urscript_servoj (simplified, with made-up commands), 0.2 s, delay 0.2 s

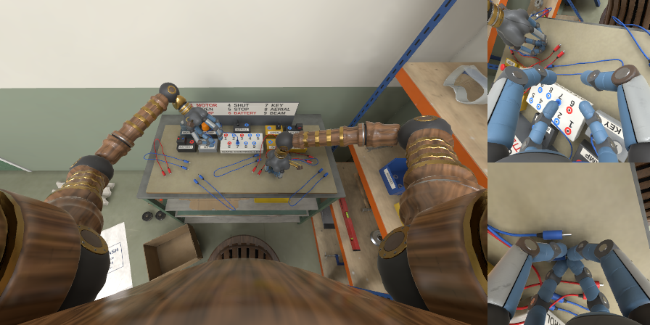R joints 44 75 -125 106 62 -63 -31, 552 -176 37, 0 0 -100, -26 97 0, 7, tips 0 -17 177, 10 0 172, 0 9 173, -17 4 177. L joints 49 54 -79 83 98 -92 4, 645 143 217, -33 -62 -71, -88 47 0, 58, tips 0 39 179, 39 0 179, 0 -39 179, -39 0 179. Torso joints 571. Base. Head 0 60. Camera 105 0 918, 50 0 -87, 0 -100 0
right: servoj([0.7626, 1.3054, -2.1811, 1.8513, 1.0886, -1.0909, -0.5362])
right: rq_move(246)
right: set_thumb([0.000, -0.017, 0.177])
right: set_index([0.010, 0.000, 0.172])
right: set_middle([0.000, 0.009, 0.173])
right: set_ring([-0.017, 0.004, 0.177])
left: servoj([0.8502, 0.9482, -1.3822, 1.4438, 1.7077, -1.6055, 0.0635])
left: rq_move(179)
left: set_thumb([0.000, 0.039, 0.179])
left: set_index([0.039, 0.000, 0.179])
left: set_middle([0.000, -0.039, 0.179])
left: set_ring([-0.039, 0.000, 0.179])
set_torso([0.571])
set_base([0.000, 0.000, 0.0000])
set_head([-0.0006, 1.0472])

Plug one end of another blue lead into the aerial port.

right: servoj([0.7709, 1.3233, -2.1704, 1.8782, 1.0964, -1.0986, -0.5425])
right: rq_move(255)
right: set_thumb([0.000, -0.011, 0.174])
right: set_index([0.008, 0.001, 0.172])
right: set_middle([0.000, 0.007, 0.172])
right: set_ring([-0.007, -0.003, 0.172])
left: rq_move(178)
left: set_middle([0.000, -0.040, 0.179])
left: set_ring([-0.040, 0.000, 0.179])
set_base([0.000, 0.000, -0.0003])
set_head([0.0014, 1.0476])
